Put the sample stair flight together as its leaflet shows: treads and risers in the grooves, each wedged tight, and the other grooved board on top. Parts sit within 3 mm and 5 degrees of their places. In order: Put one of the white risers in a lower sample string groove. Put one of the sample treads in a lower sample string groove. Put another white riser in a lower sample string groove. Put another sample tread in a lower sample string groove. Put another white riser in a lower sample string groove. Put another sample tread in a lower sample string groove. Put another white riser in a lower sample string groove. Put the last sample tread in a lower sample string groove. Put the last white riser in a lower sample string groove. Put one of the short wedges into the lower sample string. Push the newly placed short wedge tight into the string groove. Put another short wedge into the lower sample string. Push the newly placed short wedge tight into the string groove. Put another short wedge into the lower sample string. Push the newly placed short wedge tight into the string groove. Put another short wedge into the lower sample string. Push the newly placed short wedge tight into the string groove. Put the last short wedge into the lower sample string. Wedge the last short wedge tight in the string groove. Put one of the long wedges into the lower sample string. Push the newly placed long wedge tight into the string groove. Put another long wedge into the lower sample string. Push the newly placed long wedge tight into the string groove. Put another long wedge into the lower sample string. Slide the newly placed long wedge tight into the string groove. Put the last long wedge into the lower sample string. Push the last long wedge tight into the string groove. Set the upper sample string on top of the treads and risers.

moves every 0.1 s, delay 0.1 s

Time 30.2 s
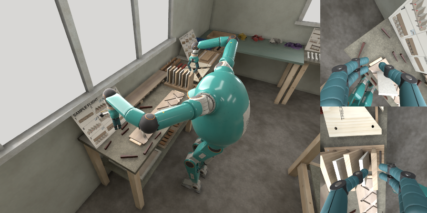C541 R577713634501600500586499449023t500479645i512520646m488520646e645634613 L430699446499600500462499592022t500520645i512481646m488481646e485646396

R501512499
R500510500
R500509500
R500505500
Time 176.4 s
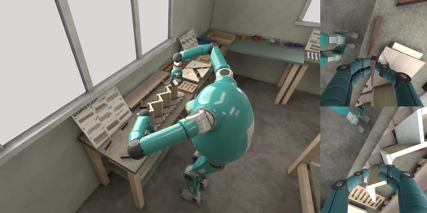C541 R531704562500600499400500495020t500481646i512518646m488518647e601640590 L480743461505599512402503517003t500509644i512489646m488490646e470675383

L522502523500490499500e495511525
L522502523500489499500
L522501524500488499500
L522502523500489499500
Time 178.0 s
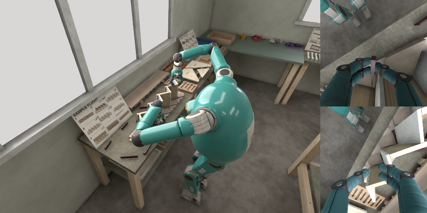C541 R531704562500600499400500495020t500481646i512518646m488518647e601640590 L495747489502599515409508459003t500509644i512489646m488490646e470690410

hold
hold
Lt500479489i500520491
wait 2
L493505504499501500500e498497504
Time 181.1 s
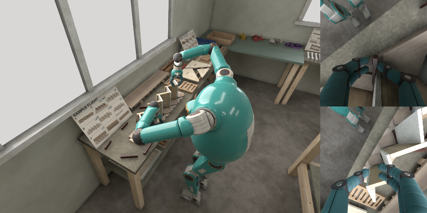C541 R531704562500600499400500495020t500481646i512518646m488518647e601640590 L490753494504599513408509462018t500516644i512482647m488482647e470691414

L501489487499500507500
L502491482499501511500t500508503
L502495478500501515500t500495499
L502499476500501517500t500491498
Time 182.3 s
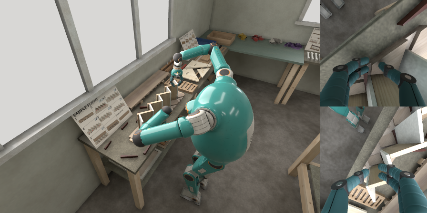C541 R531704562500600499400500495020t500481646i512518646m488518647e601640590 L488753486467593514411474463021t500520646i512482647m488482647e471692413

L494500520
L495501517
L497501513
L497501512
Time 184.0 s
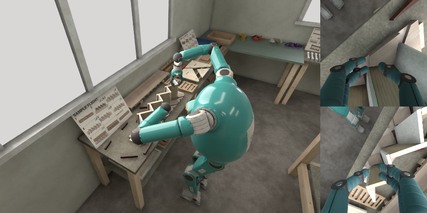C541 R531704562500600499400500495020t500481646i512518646m488518647e601640590 L487743483469594516408474469024t500520646i512476648m488482646e468685410

L493471485499509498500
L493471485498510498500
L492471485498510498500
L491472486498510497500
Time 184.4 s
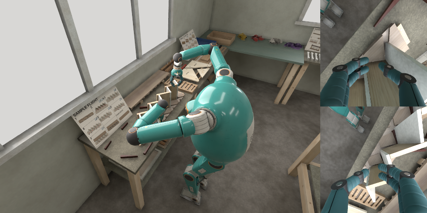C541 R531704562500600499400500495020t500481646i512518646m488518647e601640590 L484730476474595518404476484021t500520646i512481647m488482646e465674400

L490473485498511497500
L489473485499511498500
L488473484498511498500e504471472
L487475483498511498500
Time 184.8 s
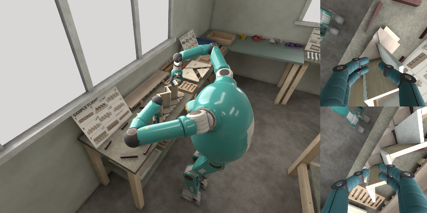C541 R531704562500600499400500495020t500481646i512518646m488518647e601640590 L480718469480596520402479501021t500520646i512481647m488482646e466662388

L486476483498511498500
L484478482498512498500
L482479481498512498500
L481481480497512498500
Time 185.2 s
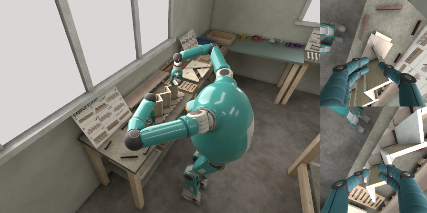C541 R531704562500600499400500495020t500481646i512518646m488518647e601640590 L473708462486597520403482519021t500520646i512481647m488482646e471652376

L480484480497513498500
L477487480497513498500
L476491480497512499500
L475494480498512499500
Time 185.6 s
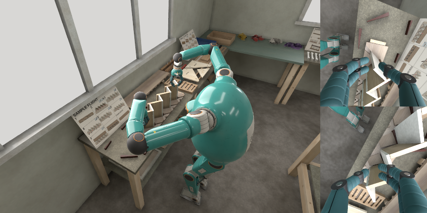C541 R531704562500600499400500495020t500481646i512518646m488518647e601640590 L463702453492598518408486538021t500520646i512481647m488482646e476648368

L474498480498512499500
L473501480497511499500
L473503481497511500500
L473505482497511500500
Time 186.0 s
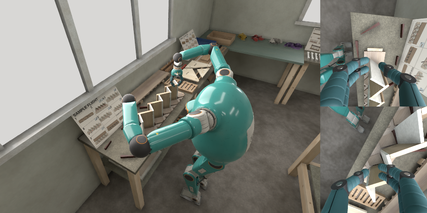C541 R531704562500600499400500495020t500481646i512518646m488518647e601640590 L452702444496599516416488553021t500520646i512481647m488482646e478647364

L473505481497511499500
L474505481497511499500
L475504481497512500500
L481502483497515501500
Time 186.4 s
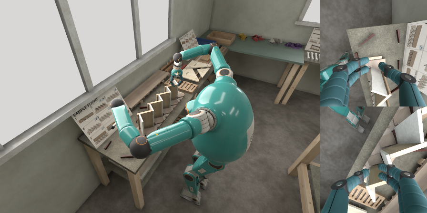C541 R531704562500600499400500495020t500481646i512518646m488518647e601640590 L440704436500599512427492568021t500520646i512481647m488482646e478648365

L487499485496517501500
L497497490496517501500e500495501
L505496494496518501500
L505498494495518501500
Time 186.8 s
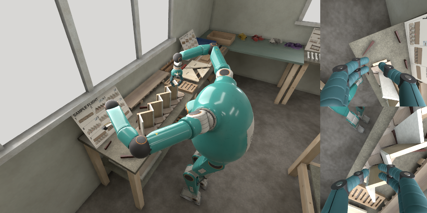C541 R531704562500600499400500495020t500481646i512518646m488518647e601640590 L437703431501600507445495583021t500520646i512481647m488482646e478648365

L501500493496517501500
L497501492497514501500
L496501492497511501500
hold
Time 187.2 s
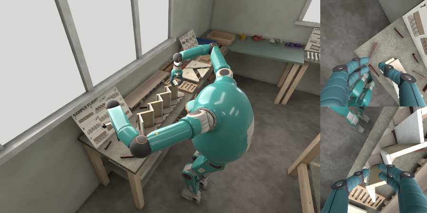C541 R531704562500600499400500495020t500481646i512518646m488518647e601640590 L437703427500600500468500595021t500520646i512481647m488482646e478647364

L500500499
L500500500500500500500
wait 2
B500501500
B501504500
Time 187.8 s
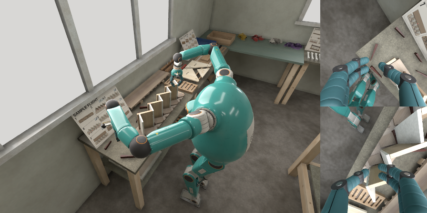C541 R531704562500600499400500495020t500481646i512518646m488518647e601640590 L437703427499600500469500595021t500520646i512481647m488482646e478647364

B501507500
B501510500
B501512500
B501515500
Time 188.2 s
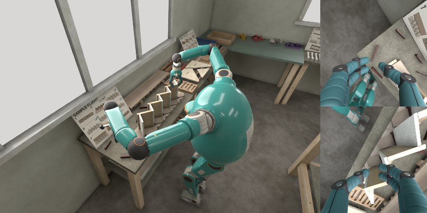C541 R529704559500600499400500495020t500481646i512518646m488518647e598640587 L434703423500600500469500595021t500520646i512481647m488482646e475647361

B501518500
B502520500
B502522500
B502525500
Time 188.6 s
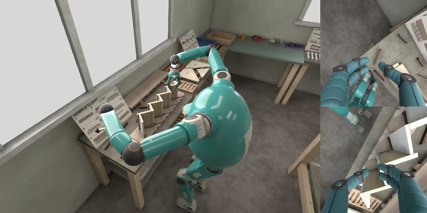C541 R523704552500600499400500495020t500481646i512518646m488518647e593640579 L429703416499600500469500595021t500520646i512481647m488482646e470647354

B503527500
B503529500
B503531500
B503532500
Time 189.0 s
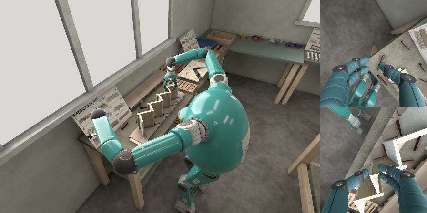C541 R516704541500600499400500495020t500481646i512518646m488518647e585640569 L422703406499600500469500595021t500520646i512481647m488482646e462647344

B503533500
B503535500
B503536500
B503538500
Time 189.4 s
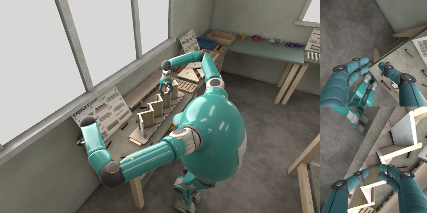C541 R507704529500600499400500495020t500481646i512518646m488518647e576640557 L412703394499600500469500595021t500520646i512481647m488482646e453647331

B504538500
B504538500
B503538500
B503539499
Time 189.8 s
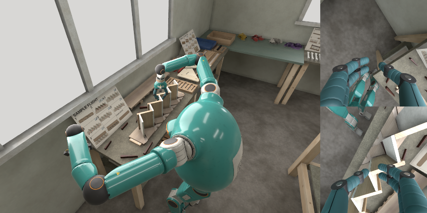C541 R497704517500600499400500495020t500481646i512518646m488518647e568640546 L403703382500600500469500595021t500520646i512481647m488482646e445647321

B504539499
B504539500
B503538501
B503537500
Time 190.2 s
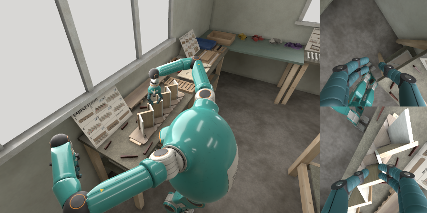C541 R487704503500600499400500495020t500481646i512518646m488518647e558640532 L393703368500600500469500595021t500520646i512481647m488482646e435647307

B503536500
B503536500
B504534500
B504533500
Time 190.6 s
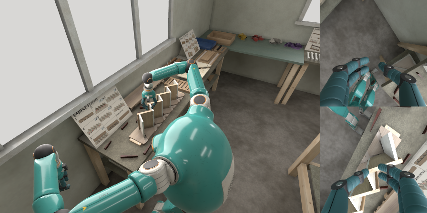C541 R476704488500600499400500495020t500481646i512518646m488518647e546640516 L382703353499600500469500595021t500520646i512481647m488482646e423647291

B503531500
B502529500
B502527500
B502525500
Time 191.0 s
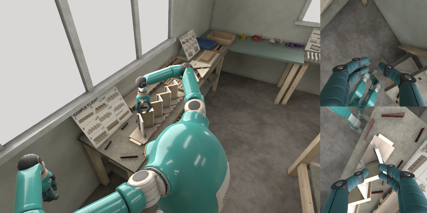C541 R469704479500600499400500495020t500481646i512518646m488518647e540640508 L375703344500600500469500595021t500520646i512481647m488482646e417647283

B502523500
B502520500
B502518500
B502515500
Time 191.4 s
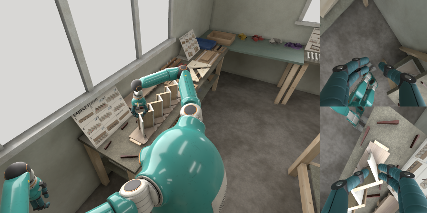C541 R463704471500600499400500495020t500481646i512518646m488518647e534640500 L369703336500600500469500595021t500520646i512481647m488482646e411647274

B501513500
B501510500
B501507500
B500504500
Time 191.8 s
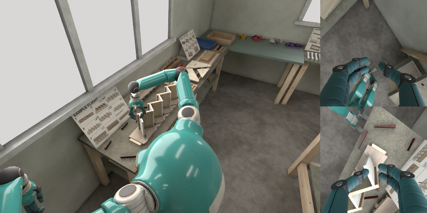C541 R460704467500600499400500495020t500481646i512518646m488518647e530640495 L366703331500600500469500595021t500520646i512481647m488482646e407647269

hold
hold
hold
hold
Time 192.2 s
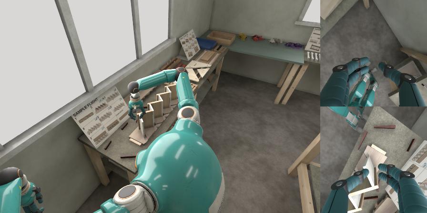C541 R460704466500600499400500495020t500481646i512518646m488518647e529640494 L366703331499600500469500595021t500520646i512481647m488482646e407647269

hold
R501500501500501500500t500499500i500501500
R501502502501502500500
R491509498501503500500
R480516493501505500500
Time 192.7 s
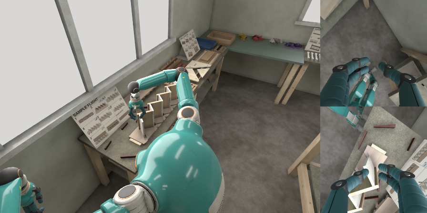C541 R460704467500600500400500496021t500480646i512519646m488518647e530640494 L366703331499600500469500595021t500520646i512481647m488482646e407647269

R475519491501506500500
R475519491501505500500
R476518491502505500500
R476518491502505500500
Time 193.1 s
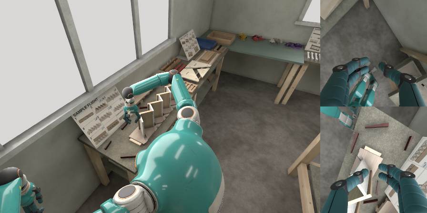C541 R449713463501600502400501505022t500480646i512519646m488518647e514646493 L366703331500600500469500595021t500520646i512481647m488482646e407647269

R475518491501505500500
R475518491501505500500
R475518490502505501500
R476518490502505501500
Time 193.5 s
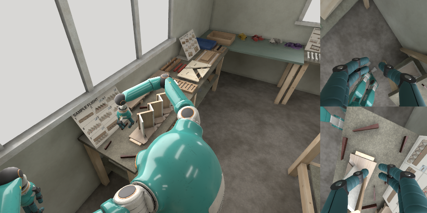C541 R438721459501600504401501513022t500480646i512519646m488518647e502652489 L366703331499600500469500595021t500520646i512481647m488482646e407647269

R476517491501505500500
R476517491501505500500e474508486
R475518491502505500500
R475518490502505500500
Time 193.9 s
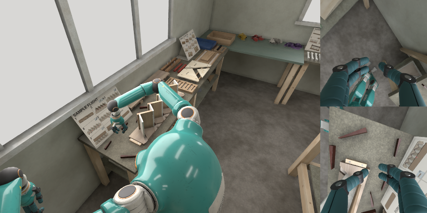C541 R429728455502600505402501520022t500480646i512519646m488518647e493655485 L366703331499600500469500595021t500520646i512481647m488482646e407647269

R476518490501505500500
R475518491501505501500
R475518491501505501500
R476518491501505500500
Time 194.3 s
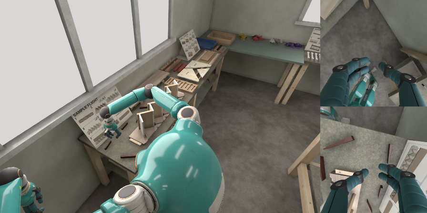C541 R417736451503600507404500527022t500480646i512519646m488518647e482661477 L366703331499600500469500595021t500520646i512481647m488482646e407647269

R475518491502505500500
R475517491502505500500
R475517491502505500500
R477516492502506500500
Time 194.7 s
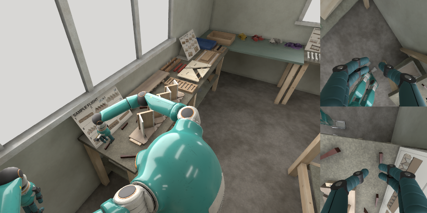C541 R405745447504599510407501536022t500480646i512519646m488518647e470668462 L366703331499600500469500595021t500520646i512481647m488482646e407647269

R487512497501505500500
R498507503
hold
hold
